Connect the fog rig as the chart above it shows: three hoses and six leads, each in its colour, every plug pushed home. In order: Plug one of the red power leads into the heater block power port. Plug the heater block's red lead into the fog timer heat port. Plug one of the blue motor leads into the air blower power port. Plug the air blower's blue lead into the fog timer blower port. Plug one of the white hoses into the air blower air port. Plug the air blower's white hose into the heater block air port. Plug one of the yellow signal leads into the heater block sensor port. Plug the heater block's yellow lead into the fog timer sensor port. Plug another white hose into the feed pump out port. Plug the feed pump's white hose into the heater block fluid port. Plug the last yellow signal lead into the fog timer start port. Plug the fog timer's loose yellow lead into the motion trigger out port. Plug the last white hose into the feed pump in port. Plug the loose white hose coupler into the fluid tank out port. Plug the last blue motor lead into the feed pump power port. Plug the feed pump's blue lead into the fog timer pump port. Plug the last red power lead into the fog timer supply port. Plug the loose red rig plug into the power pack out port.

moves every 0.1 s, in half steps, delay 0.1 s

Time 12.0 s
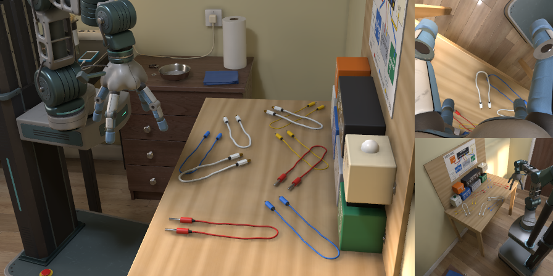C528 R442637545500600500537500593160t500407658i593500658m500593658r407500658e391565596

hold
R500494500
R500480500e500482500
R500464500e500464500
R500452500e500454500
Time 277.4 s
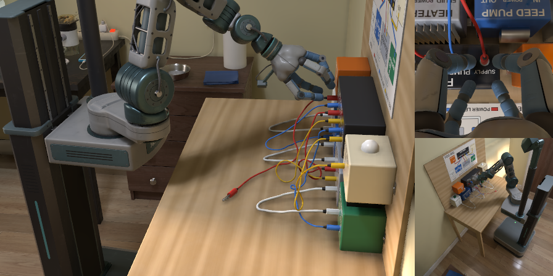C528 R568634579579560486555442561042t500471658i530500657m500531658r468500658e467554563

R417498486499540504500
R414504479501552504500
R419512476501558504500
R426516476501558504500
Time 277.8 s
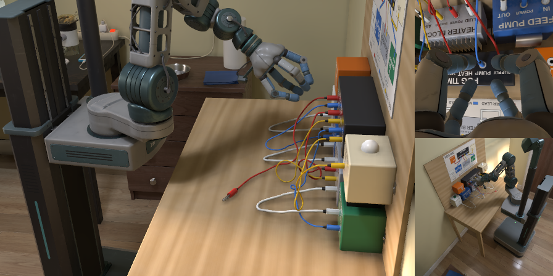C528 R551634576571562467570443544039t500471658i529500657m500529658r471500658e463553566

R433518474501558502500
R437520473501558502500
R443524472501558504500
R448526470501558504500
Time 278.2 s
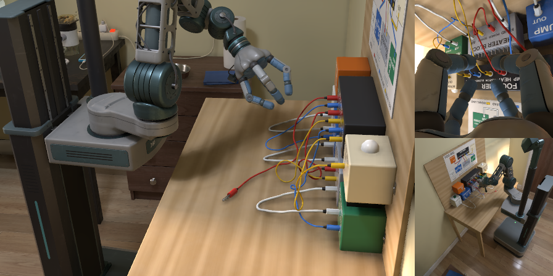C528 R536637570551564443582444511039t500471658i529500657m500529658r471500658e467554575

R451528468503558503500
R453528467503558503500
R458530464503558503500
R464534464503556503500
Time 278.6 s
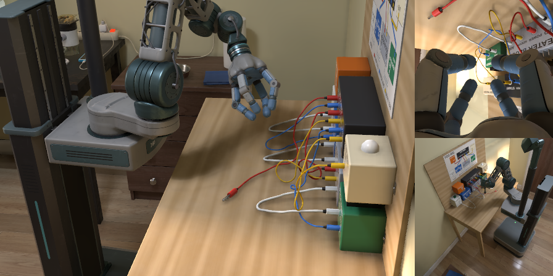C528 R524643563523566428580446476039t500471658i529500657m500529658r471500658e473557582

R467536462504556501500e536526497
R469538461504556501500e535528486
R472542459506556500500
R475546456504554499500
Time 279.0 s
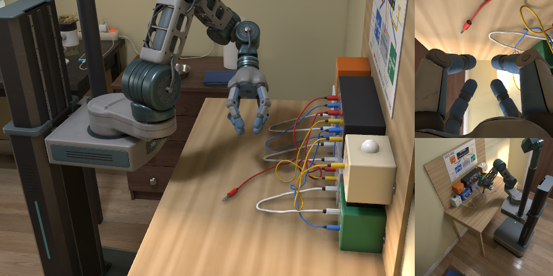C528 R516650555491568427564447444039t500471658i529500657m500529658r471500658e480563582

R478554451504554499500
R481562447504552499500
R484564450504540499500
R488558461504524499500
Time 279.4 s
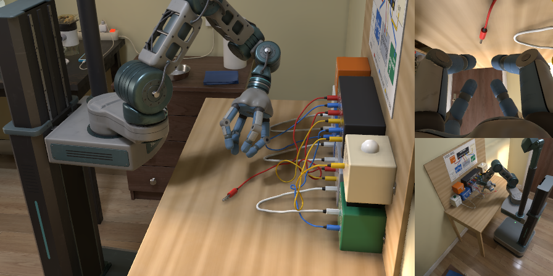C528 R510662545464569438536449422039t500471658i529500657m500529658r471500658e489569576

R492542477
R495524488
R499510496501500498500
R501502498501500498500
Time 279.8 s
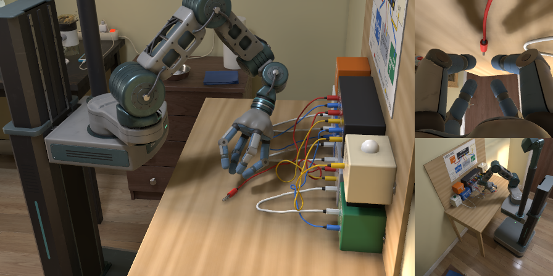C528 R508672540458570443527450418039t500471658i529500657m500529658r471500658e493574571

hold
hold
R495506497t500501500m500499500r501500500
R490514489498500501500t500507497i490500496m500489496r511500496
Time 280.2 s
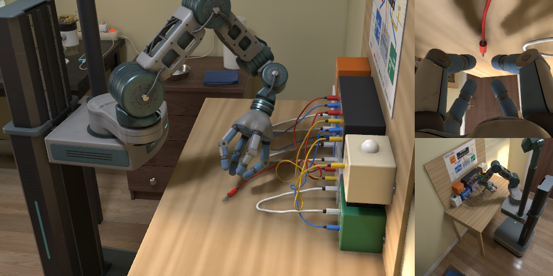C528 R508672539458571443527450418039t500471658i529500657m500529658r471500658e493574571

R486526484495502505500t500503500i497500500m500497500r503500500
R486536484494504507500t500508497i488500495m500487495r513500495
R490532489t500498501i503500501m500502501r498500501
R497524495t500498501i503500502
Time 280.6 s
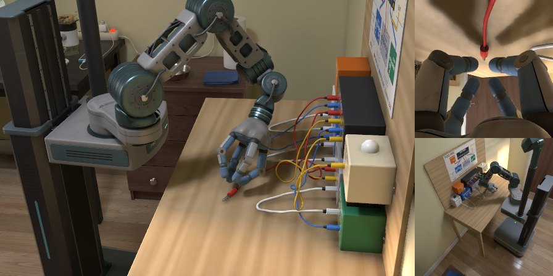C528 R506677536455568442527448419026t500476656i522500656m500522656r478500656e496578571

R498520499m500506503
R500520500
R500516500
R500512500500500500500t500505500i495500500m500494500r505500500
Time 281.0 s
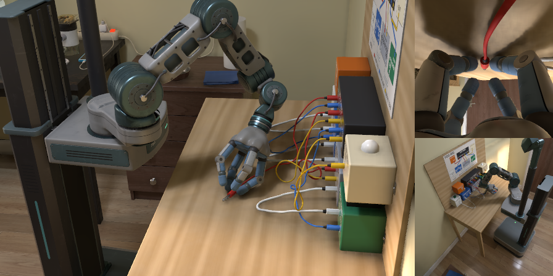C528 R505682536455567441527448419031t500475657i525500657m500525657r476500657e497581571

R501512498t500506499i494500498m500491497r508500498
R501512498t500514492i477500487m500473485r525500486
R501512498t500523484i464500473m500462471r537500472
Rt500525482i460500468m500465470r534500471
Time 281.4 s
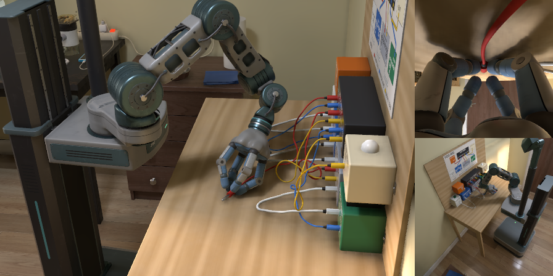C528 R505683536455567441527448419013t500482655i518500655m500513654r486500654e498582571

R501508498t500524484i462500470m500472476r528500476
R501510498t500523485i463500471m500473477r528500477
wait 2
R501498498
R501488498
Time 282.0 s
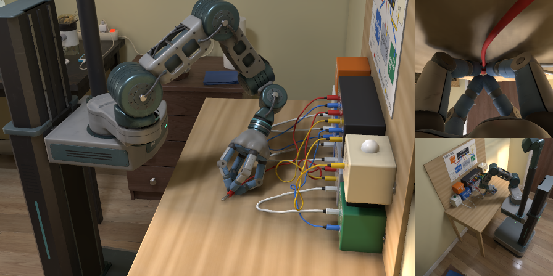C528 R505684536455567441527448419006t500483653i517500654m500508650r491500650e498582571

R500478500
R498470506500498500500t500519488i468500477m500478483r522500483
R498456522500488500500t500514493i474500484m500485490r516500490
R497442541498476499500t500509496i482500490m500492495r509500495
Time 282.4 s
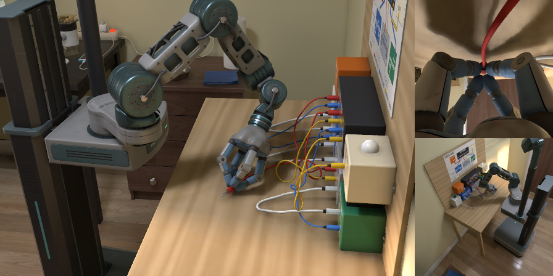C528 R505680536455568441528448419006t500483653i517500654m500508650r491500650e496579571

R502434563498462499500r509500495
R505434574499450502500t500513493i477500486m500487491r514500491
R508442577499444502500t500516490i472500482m500482487r518500487e440464546
R513450574498442501500t500519489i469500479m500478484r522500484e444472541
